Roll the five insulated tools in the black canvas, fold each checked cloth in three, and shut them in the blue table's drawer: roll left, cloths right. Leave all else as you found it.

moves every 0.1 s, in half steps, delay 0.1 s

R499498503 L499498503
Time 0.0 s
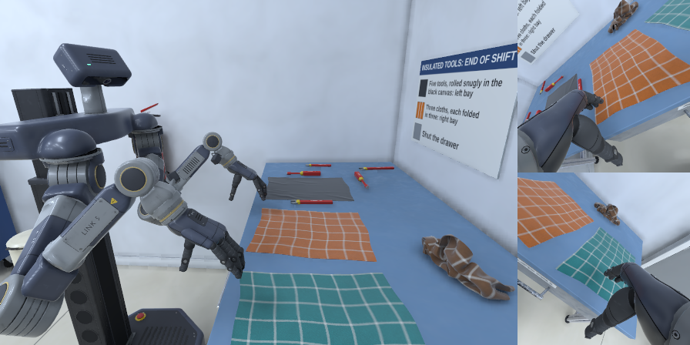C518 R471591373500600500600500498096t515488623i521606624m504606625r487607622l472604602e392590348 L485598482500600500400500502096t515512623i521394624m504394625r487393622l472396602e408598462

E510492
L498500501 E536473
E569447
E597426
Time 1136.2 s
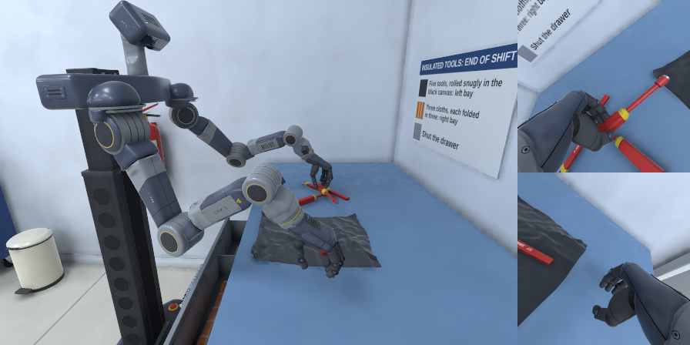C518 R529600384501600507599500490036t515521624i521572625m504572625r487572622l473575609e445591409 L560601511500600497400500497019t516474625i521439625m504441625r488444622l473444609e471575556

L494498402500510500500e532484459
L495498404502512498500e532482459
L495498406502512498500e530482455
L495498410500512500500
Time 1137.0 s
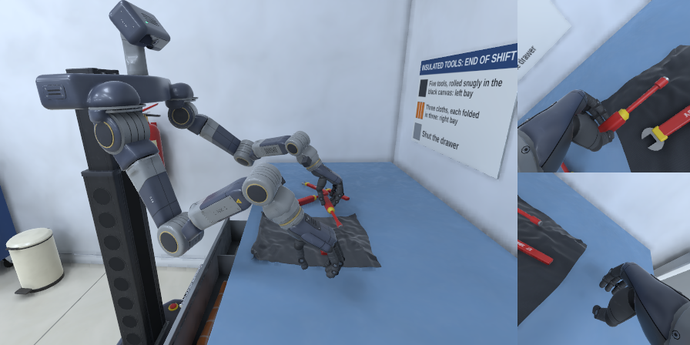C518 R529600384501600507599500490036t515521624i521572625m504572625r487572622l473575609e445591409 L558601471500600499401500514019t515474625i521439625m504442625r488444622l473444609e483569536

L494500440502510498500
L493502446502508500500
L493508450e511484467
L494516456500502500500
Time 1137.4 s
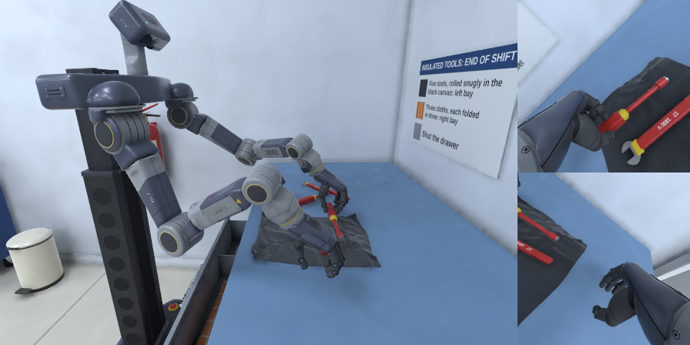C518 R529600384501600507599500490036t515521624i521572625m504572625r487572622l473575609e445591409 L557602457500600500402500521019t515474625i521439625m504442625r488444622l473444609e485566527

L495518468500502498500
L494518480
L495520492500502500500
L498516498
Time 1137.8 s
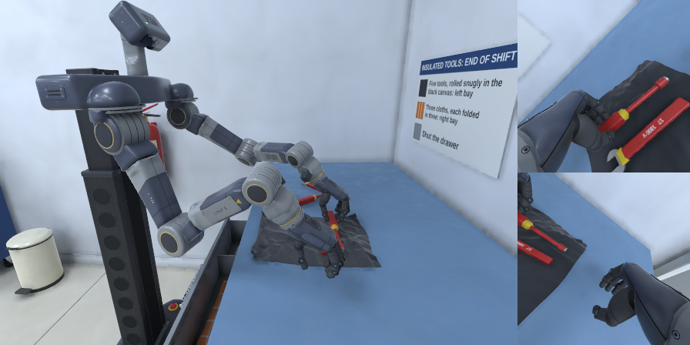C518 R529600384501600507599500490036t515521624i521572625m504572625r487572622l473575609e445591409 L556606451500600501403500522019t515474625i521439625m504442625r488444622l473444609e486565522

L498512502t499481495m500507497r500504498
L498510502
L498508502
hold
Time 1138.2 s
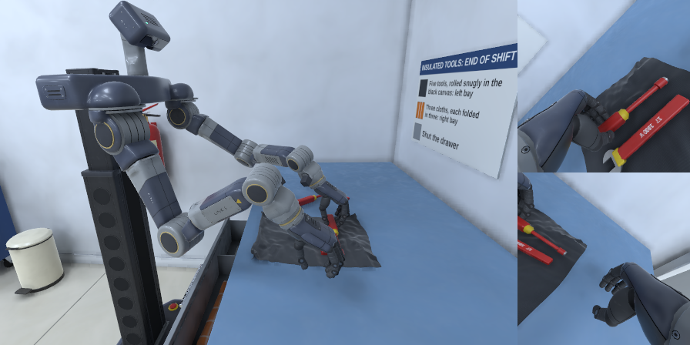C518 R529600384501600507599500490036t515521624i521572625m504572625r487572622l473575609e445591409 L556610451500600501403500523019t515474625i521439625m504442625r488444622l473444609e485566521

L498500502
hold
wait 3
Lr500502499
L496498504
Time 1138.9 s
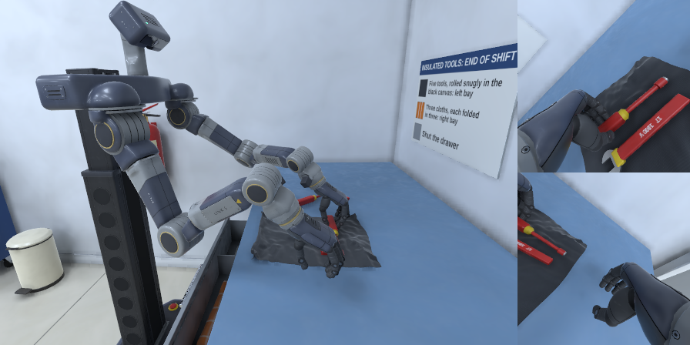C518 R529600384501600507599500490036t515521624i521572625m504572625r487572622l473575609e445591409 L557610451500600501403500523019t515475625i521439625m503442625r487444622l473444609e485566521

hold
L498498504
hold
hold
Lt499485496i500506498m501505497r500502499
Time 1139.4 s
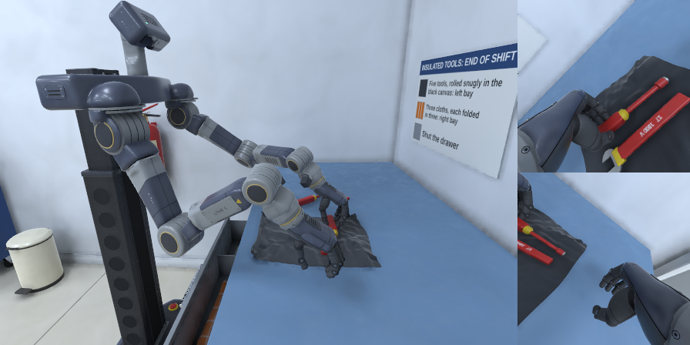C518 R529600384501600507599500490036t515521624i521572625m504572625r487572622l473575609e445591409 L556610451500600501403500523019t515475625i521439625m503442625r487444622l473444609e485567522

Lt500495499i500502499m500502499r500501500
Lt500501500i500499500m500499500r500499500l500499500
Lt500502500i500498500m500498500r500498500l500497500
Lt500503500i500497500m500497500r500496500l500496500
Lt500504500i500496500m500496500r500495500l500495500
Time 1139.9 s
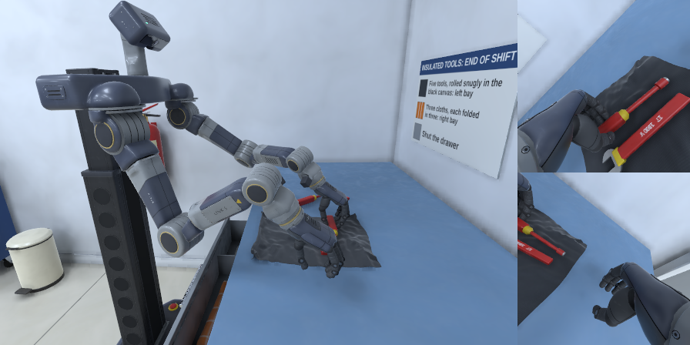C518 R529600384501600507599500490036t515521624i521572625m504572625r487572622l473575609e445591409 L556610451500600501403500523024t515477625i521437625m504440625r487442622l473442609e485567522

Li500494500m500491500r500489500l500490500
Lt500498500
Ll500492500
hold
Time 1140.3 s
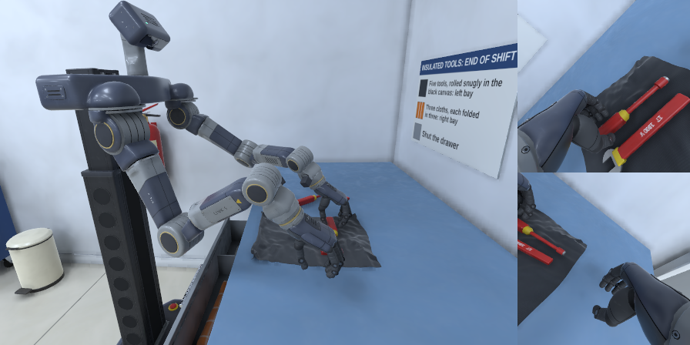C518 R529600384501600507599500490036t515521624i521572625m504572625r487572622l473575609e445591409 L556610451500600501403500523032t515479625i521431625m504431625r487431622l473432609e485566522

Lt500498499
hold
Lt500499500
hold
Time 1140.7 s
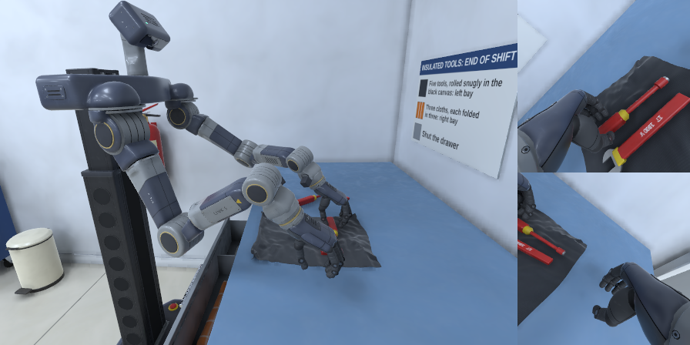C518 R529600384501600507599500490036t515521624i521572625m504572625r487572622l473575609e445591409 L556610451500600501403500523031t515476624i521431625m504430625r487430622l473429609e485567522

hold
L498492502
L498484502i500499500r501499500l499499500
L498476502
L498472502t500501500i500499500m500499500r500499500l500498500
L498468504500498500500l500499500
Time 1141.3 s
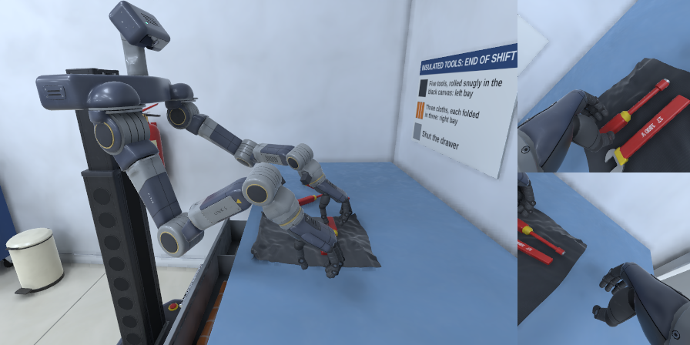C518 R529600384501600507599500490036t515521624i521572625m504572625r487572622l473575609e445591409 L556607451500600501403500523031t515476625i521430625m504430625r488430622l472428609e485566522

L497470512498496500500i500499500r500499500l500499500
L496474541498492500500t500501500
L497480571498488500500i500499500m500499500r500499500l500499500
L499488589496486500500e488518559
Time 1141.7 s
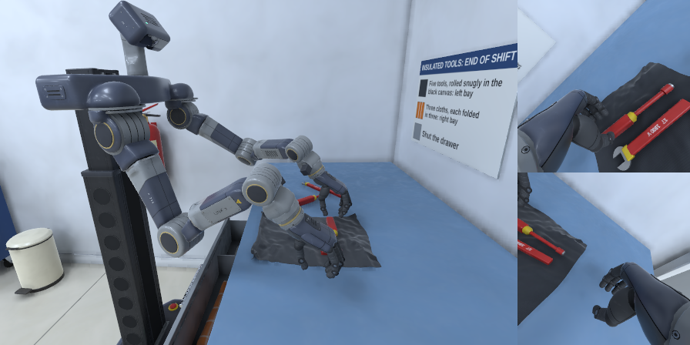C518 R529600384501600507599500490036t515521624i521572625m504572625r487572622l473575609e445591409 L556601455500600500402500520033t515477625i521429625m504429625r488429622l473427609e486565525

L497494595496484500500e484518562
L497498597498480500500e479520556
L498500599500478500500
L498500603500478500500
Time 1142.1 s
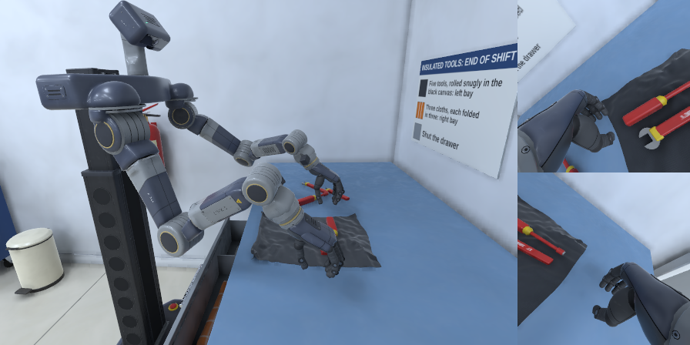C518 R529600384501600507599500490036t515521624i521572625m504572625r487572622l473575609e445591409 L556599475501600497400501507034t515477625i521429625m504429625r487428622l473426609e482570538

L498498607498478500500
L499498609498478502500e470514547
L499498611500480500500e472510547
L499500611500480500500e472510543
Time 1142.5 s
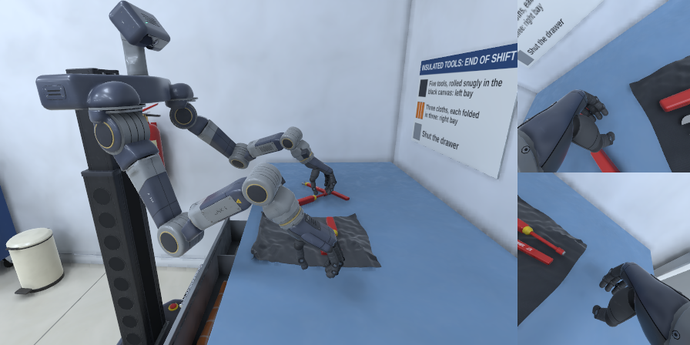C518 R529600384501600507599500490036t515521624i521572625m504572625r487572622l473575609e445591409 L556599498501600496401500490034t515477625i521429625m504429625r487428622l473426609e475575549

L498500607500478500500
L500498602500478500500
L500500599498478500500
L499500593498478500500
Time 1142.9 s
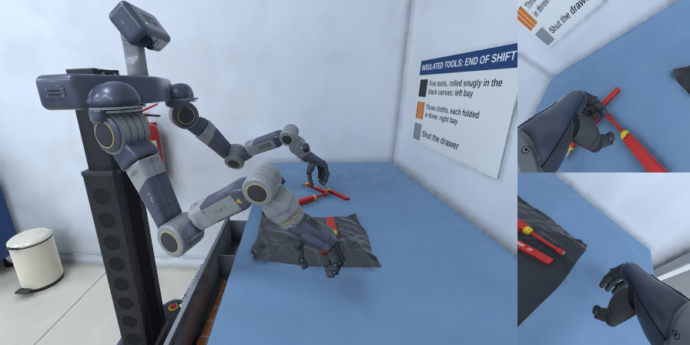C518 R529600384501600507599500490036t515521624i521572625m504572625r487572622l473575609e445591409 L557599522502600496403501474034t515477625i521429625m504429625r487428622l473426609e468578557

L499498587500480500500e484498524
L500500576500482500500e488496523
L499504566500484500500e489498515
L499512552500488500500e489502509
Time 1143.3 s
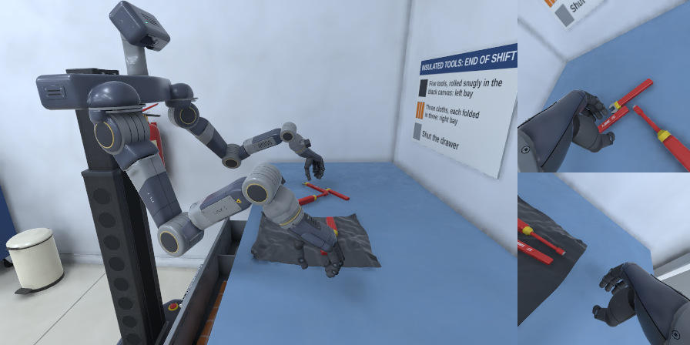C518 R529600384501600507599500490036t515521624i521572625m504572625r487572622l473575609e445591409 L557600541502600495409500459034t515477625i521429625m504429625r487428622l473426609e464578562

L500516540500492500500
L499512526
L498508516502498500500
L497504508
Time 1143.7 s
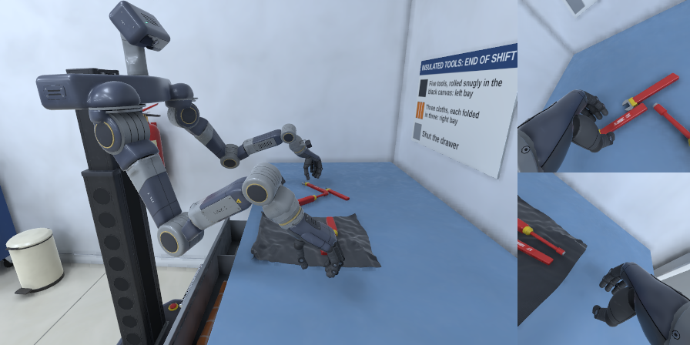C518 R529600384501600507599500490036t515521624i521572625m504572625r487572622l473575609e445591409 L557603551502600495412500453034t515477625i521429625m504429625r487428622l473426609e462579564

L498500502
hold
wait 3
L498498498
L498498496
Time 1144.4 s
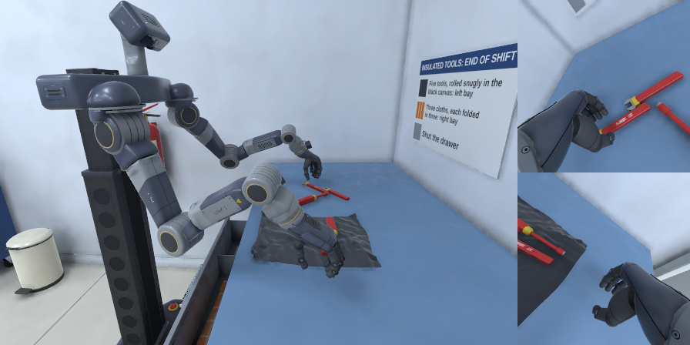C518 R529600384501600507599500490036t515521624i521572625m504572625r487572622l473575609e445591409 L557603552502600496412500453034t515477625i521429625m504429625r487428622l473426609e461579564

hold
hold
hold
L500506500
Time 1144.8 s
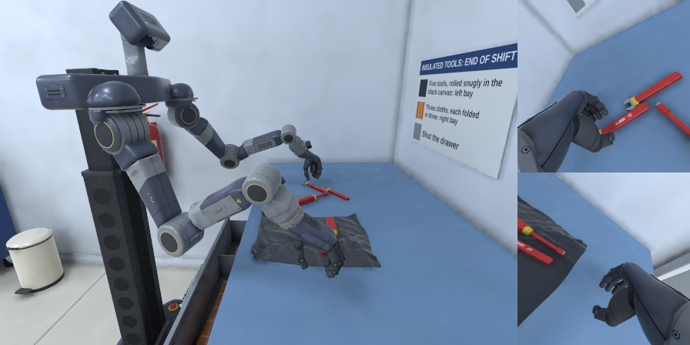C518 R529600384501600507599500490036t515521624i521572625m504572625r487572622l473575609e445591409 L557603551502600496412500453034t515477625i521429625m504429625r487428622l473426609e461579564

L502514498500498500500
L502522496500496500500
L504528496500496498500
L502530498
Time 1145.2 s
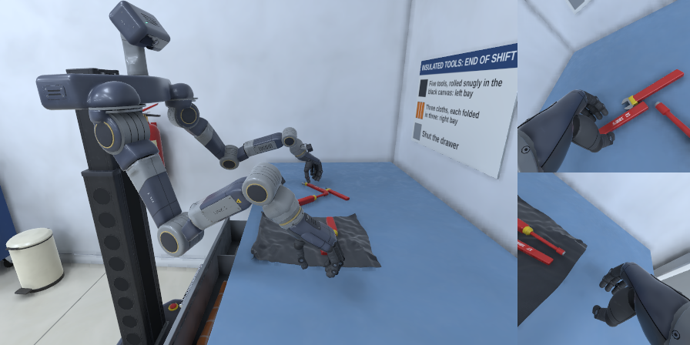C518 R529600384501600507599500490036t515521624i521572625m504572625r487572622l473575609e445591409 L558607551502600496413500451034t515477625i521429625m504429625r487428622l473426609e461580563

L500528500500498500500
L498522500
L498514498
L498508500
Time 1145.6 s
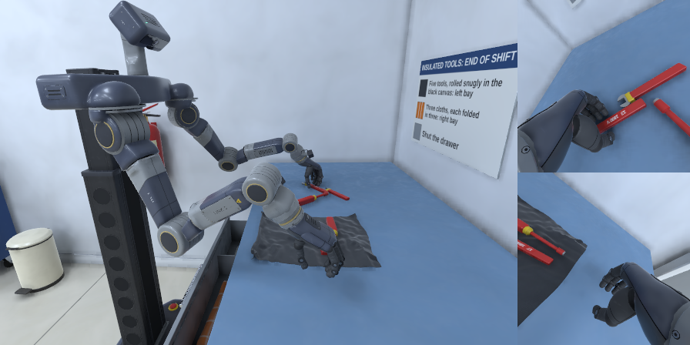C518 R529600384501600507599500490036t515521624i521572625m504572625r487572622l473575609e445591409 L558613550502600495413500450034t515477625i521429625m504429625r487428622l473426609e460582561

L498504500
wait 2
Lm501500500
Lt500495500i500504500m500504500r500505500l500504500
Lt500494500i500505500l500505500
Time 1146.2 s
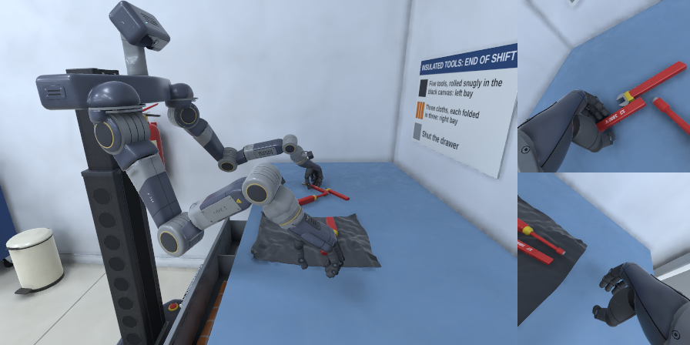C518 R529600384501600507599500490036t515521624i521572625m504572625r487572622l473575609e445591409 L558614550503600496413500450034t515477625i521429625m504429625r487428622l473426609e460582561

Lt500494500i500505500m500504500r500506500l500505500
Lt500495500i500505500m500505500r500506500l500505500
Lt500495500i500505500r500506500l500505500
Lt500495499i500505500m500505500r500506500l500505500
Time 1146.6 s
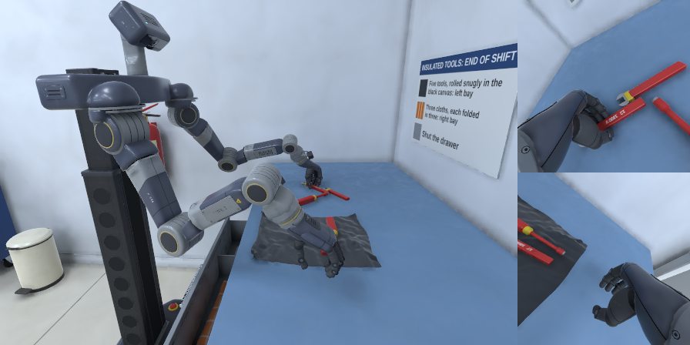C518 R529600384501600507599500490036t515521624i521572625m504572625r487572622l473575609e445591409 L558614550503600495413500450021t515471625i521436625m504435625r487436622l473433609e460582561

Lt500494499i500505500m500505500r500506500l500505500
Lt500499500i500501500m500505500r500501499l500505500
Lt500498499i500502499m501500500r500502499l500505500
Lt500491497i500504498m500500499
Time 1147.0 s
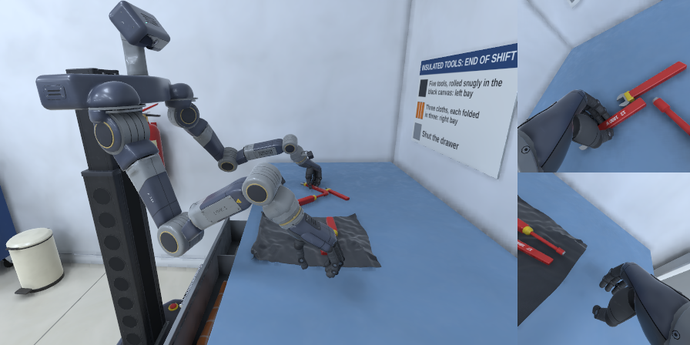C518 R529600384501600507599500490036t515521624i521572625m504572625r487572622l473575609e445591409 L558614550503600496413500450016t515470625i521439626m504439625r487440622l473440609e460582561

Lt501484495i500507498m500502499
Lt501481494i499509498m500503499r501502499
Li499510497r501503499
Lm500504499
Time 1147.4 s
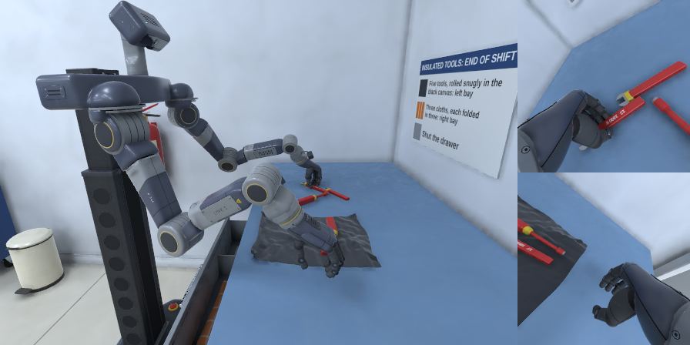C518 R529600384501600507599500490036t515521624i521572625m504572625r487572622l473575609e445591409 L558614550503600496413500450014t516468624i521439626m504439625r488440622l473442609e460582561

Lr500502499
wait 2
L498494500
L498488500
L498478500
L498472500
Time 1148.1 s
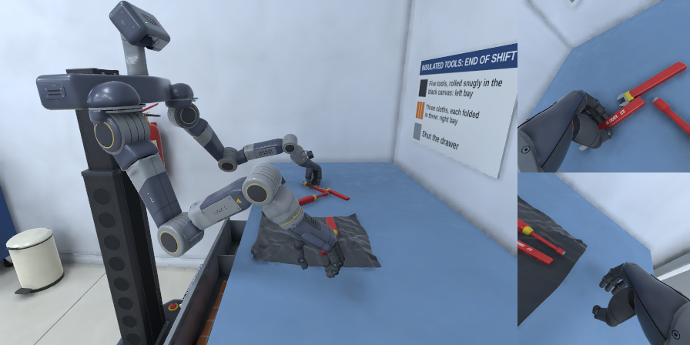C518 R529600384501600507599500490036t515521624i521572625m504572625r487572622l473575609e445591409 L558613551502600496413500450014t516468624i521439626m504439625r487440621l473442609e460582561

L498468500
L497466494500502500500e511486509
L494466477500506500500e511488507
L490470459500510500500e512492499
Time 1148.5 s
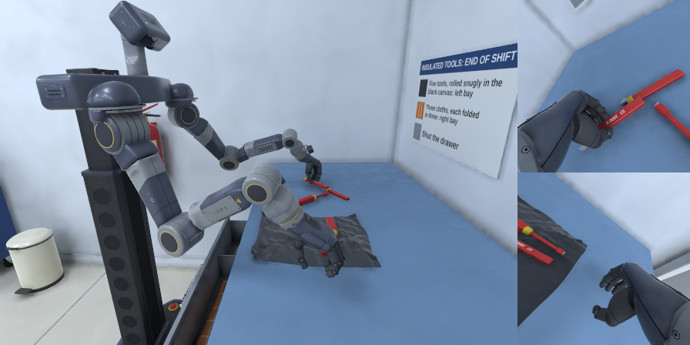C518 R529600384501600507599500490036t515521624i521572625m504572625r487572622l473575609e445591409 L558607550503600495413500451014t516468624i521439626m504439625r487440621l473442609e462580562

L488476439500512500500
L487482425500514500500
L484490421500514500500
L486494421500514500500
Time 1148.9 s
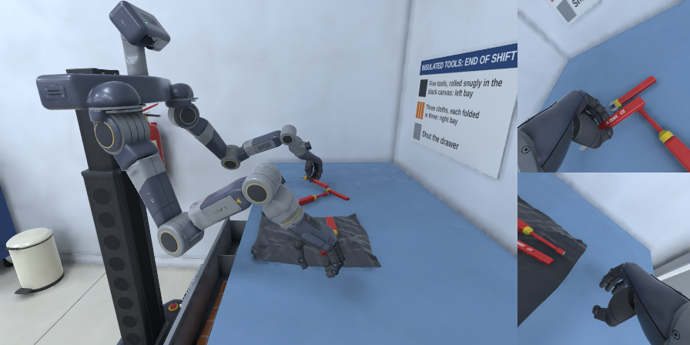C518 R529600384501600507599500490036t515521624i521572625m504572625r487572622l473575609e445591409 L556602538502600495409500459014t516468624i521439626m504439625r487440621l473442609e464579560

L486496417500516500500e516498480
L485498411498516500500e518496480
L485496407498514500500e522496474
L485496405500516500500e525494469
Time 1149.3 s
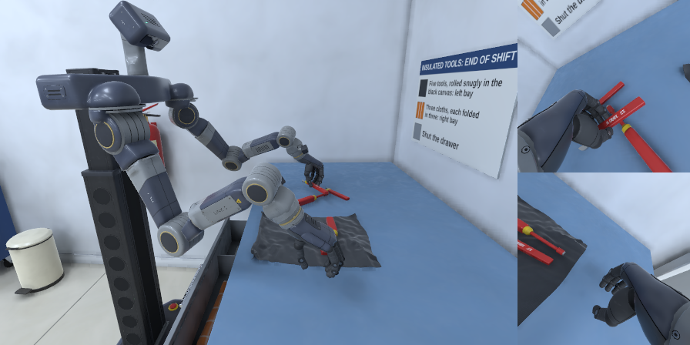C518 R529600384501600507599500490036t515521624i521572625m504572625r487572622l473575609e445591409 L553601519502600495405500469014t516468624i521439626m504439625r487440621l473442609e467580556

L484498401500516500500e525492465
L484498401500514500500e526490461
L484498401500514500500t500483495m501504498r500501500e528488459
L484498401498516500500e528488457
